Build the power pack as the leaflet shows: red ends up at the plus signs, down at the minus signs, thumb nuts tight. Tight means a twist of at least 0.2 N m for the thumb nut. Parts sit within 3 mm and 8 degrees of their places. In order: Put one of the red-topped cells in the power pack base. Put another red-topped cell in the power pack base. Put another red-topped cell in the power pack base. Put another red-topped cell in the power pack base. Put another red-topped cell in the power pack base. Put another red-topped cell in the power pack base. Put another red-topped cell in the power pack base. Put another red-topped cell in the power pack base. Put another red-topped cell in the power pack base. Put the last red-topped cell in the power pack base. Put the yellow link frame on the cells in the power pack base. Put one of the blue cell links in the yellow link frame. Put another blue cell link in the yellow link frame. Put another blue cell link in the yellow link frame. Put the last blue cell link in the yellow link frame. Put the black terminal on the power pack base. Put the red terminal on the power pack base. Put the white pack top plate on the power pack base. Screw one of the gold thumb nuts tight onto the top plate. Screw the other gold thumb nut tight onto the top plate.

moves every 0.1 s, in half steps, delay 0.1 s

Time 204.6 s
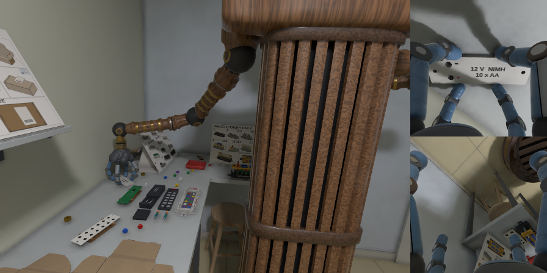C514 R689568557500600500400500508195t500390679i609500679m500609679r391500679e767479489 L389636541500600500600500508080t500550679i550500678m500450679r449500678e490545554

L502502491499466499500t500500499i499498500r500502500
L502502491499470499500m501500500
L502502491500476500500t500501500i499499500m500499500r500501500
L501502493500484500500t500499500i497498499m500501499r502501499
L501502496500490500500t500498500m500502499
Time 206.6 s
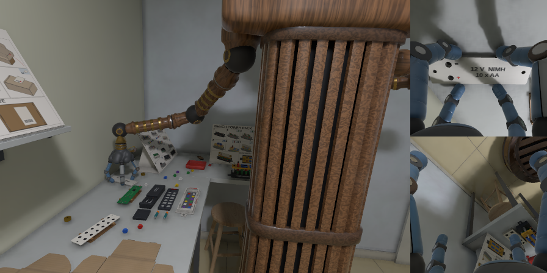C514 R689568557500600500400500508195t500390679i609500679m500609679r391500679e767479489 L390636540500600500593500537083t500552678i551501678m500449678r448500678e490542556

L501482499i504500500r496500500
L499472499500504500500r498500500
L499472499500516500500t500501500
L500480497501530499500i500499500
L501488499501544499500
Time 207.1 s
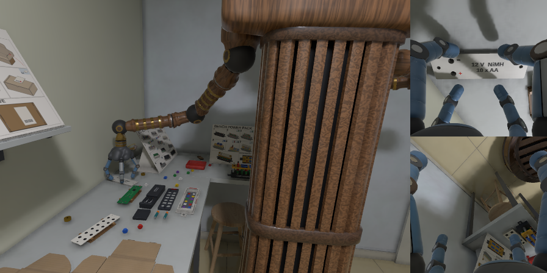C514 R689568557500600500400500508195t500390679i609500679m500609679r391500679e767479489 L390631540500600500595500532090t500555678i556501678m500445678r444500678e490542557

L501490499500556500500i500499501r500500501e505514491
L500494497500562500500e507514490
L501496496500558500500
L501498496500550500500
L501498499500540500500
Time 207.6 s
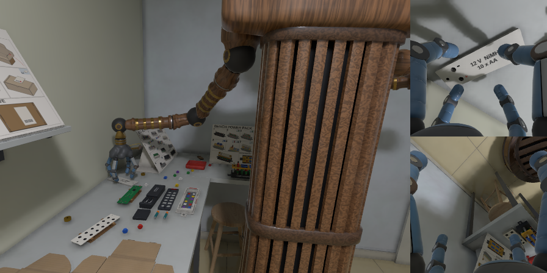C514 R689568557500600500400500508195t500390679i609500679m500609679r391500679e767479489 L390629539500600500598500482091t500555678i556500679m500445678r444500679e492546554

L501498499500528500500
L501498499500516500500
hold
hold
hold
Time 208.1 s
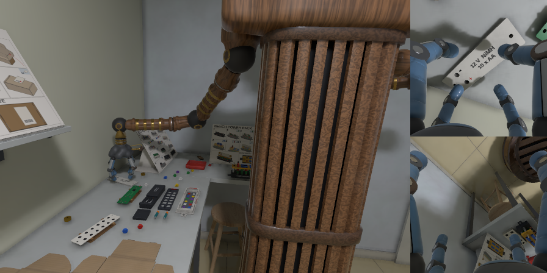C514 R689568557500600500400500508195t500390679i609500679m500609679r391500679e767479489 L390629540500600499591500459091t500555678i556500679m500445678r444500679e493548552

Lt500506502i509500502m500494502r491500502
Lt500522505i532500504m500478505r468500504
Lt500540503i558500496m500462503r442500496
Lt500541499i565500485m500457499r435500485
Lt500529496i549500481m500467496r451500481
Lt500514497
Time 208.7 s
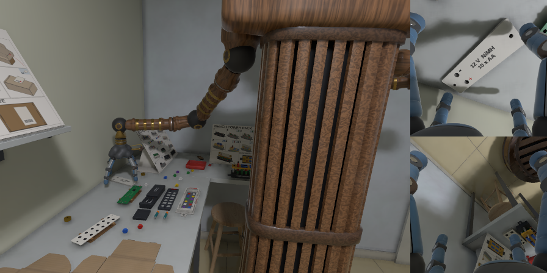C514 R689568557500600500400500508195t500390679i609500679m500609679r391500679e767479489 L390629539500600500591500459179t500600682i622500674m500401682r378500674e493548552

Lt500507498i515500489r485500489
Lt500503499i511500492r489500491
Lt500501499
L500500497i504500497
L500514497
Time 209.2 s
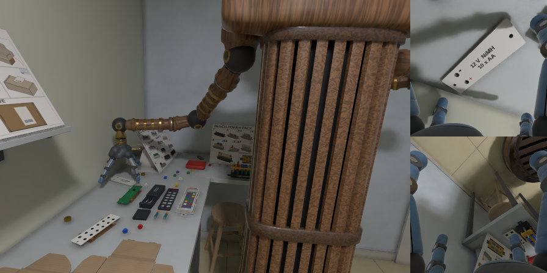C514 R689568557500600500400500508195t500390679i609500679m500609679r391500679e767479489 L390629539500600500591500460195t500610679i645500658m500390680r356500658e493548552

L501530499
L501534499
L500528500
L500518500e497498500
L501508499
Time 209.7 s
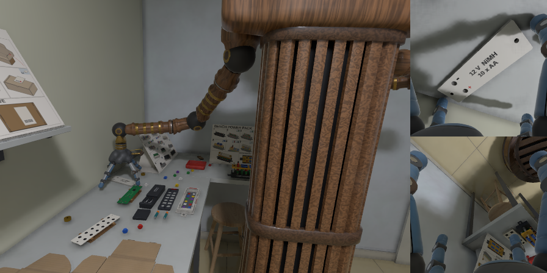C514 R689568557500600500400500508195t500390679i609500679m500609679r391500679e767479489 L390636540500600499591500460195t500610679i646500657m500390679r354500657e492550550

Lm500500499
L500502497501500499500
Lt500495501m501505500
Lt500489500m501511500
L501502499t500487501m500514501
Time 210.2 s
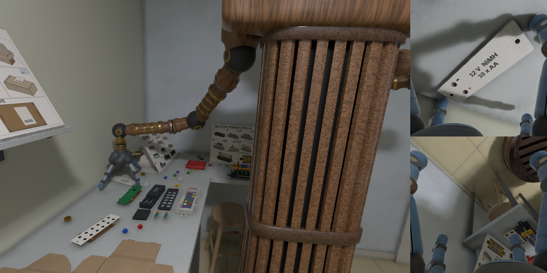C514 R689568557500600500400500508195t500390679i609500679m500609679r391500679e767479489 L390637540500600500591500459195t500609678i646500657m500391678r354500657e492549550

Lt500488501m500514501
Lt500491501m500507501
Lm500507501
Lt500500501i499500501m500508502r501500501
Lt500496502i496500504m500515503r504500504
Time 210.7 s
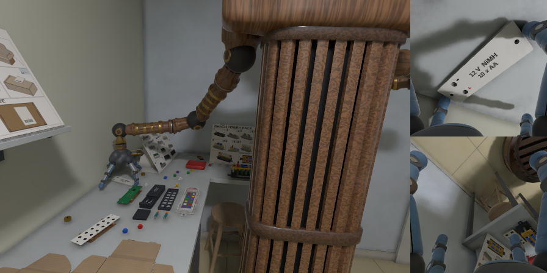C514 R690569557500600500400500508195t500390679i609500679m500609679r391500679e767479489 L390636540500600500591500459178t500598679i646500658m500401678r354500657e492549550

Lt500492503i491500507m500520503r508500506
Li491500507r508500506
Lt500489502i492500506m500519502r508500506
L501506496500500500500t500489501i492500506r508500505
Li492500505r508500505
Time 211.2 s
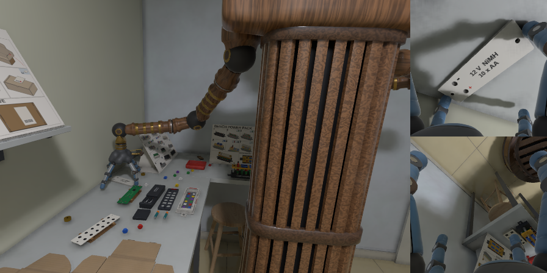C514 R690569557500600500400500508195t500390679i609500679m500609679r391500679e767479489 L390636540500600500591500459175t500598680i635500666m500404679r364500665e492549550

Lt500488501i492500505m500519502r508500505
L503498497i492500505m500520502r507500504
L503478497i492500505r507500504
L500450497i493500503r507500504
L499418499
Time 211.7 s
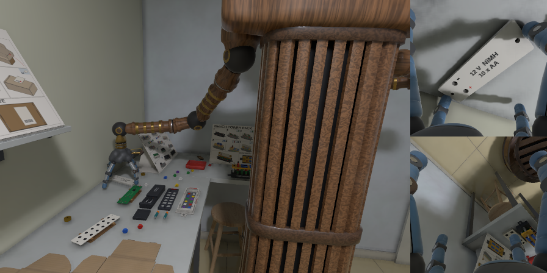C514 R689568557500600500400500508195t500390679i609500679m500609679r391500679e767479489 L390633539500600500591500459174t500598679i622500674m500404679r376500672e492549551

L503402494i497500501m500519502r506500503e501474528
L509404487i496500502r505500503e503474527
L516422479e507484520
L523452472
L536478473
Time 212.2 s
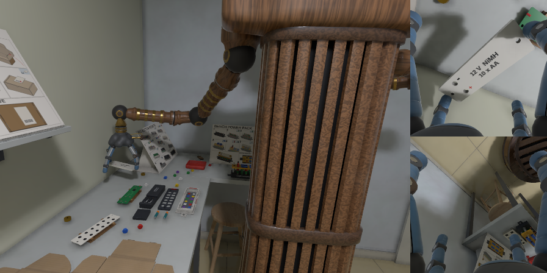C514 R689569557500600500400500508195t500390679i609500679m500609679r391500679e767479489 L393611537499600500591501459174t500599679i616500677m500405679r384500677e494544557

L557494482499498499500
L579498497499496499500
L597498507500496497500e590522512
L605498512500496497500e600518513
L608498518500494497500e605516510
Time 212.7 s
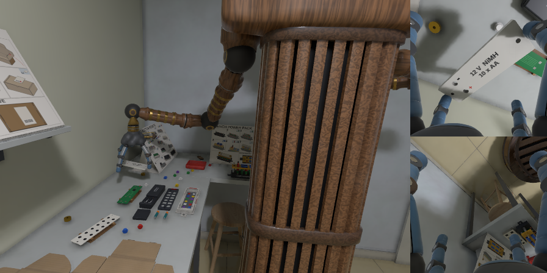C514 R689568557500600500400500508195t500390679i609500679m500609679r391500679e767479489 L412609535499600500592501462174t500599679i615500677m500405679r384500677e510550558

L608500518500494497500e606512505
L607500519500496497500e606504502
L606500521500496497500e606498502
L606500524498494496500e606492502
L606500524498494496500e606484500
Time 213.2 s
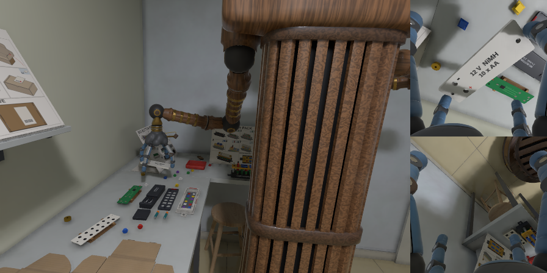C514 R690569557500600500400500508195t500390679i609500679m500609679r391500679e767479489 L441609541498600501594502466174t500599679i615500677m500405679r384500677e540553560

L604500525500494497500e609478497
L606500527500494497500e609472494
L607502525498496496500e609466491
L604500525498496496500
L604500525500494497500
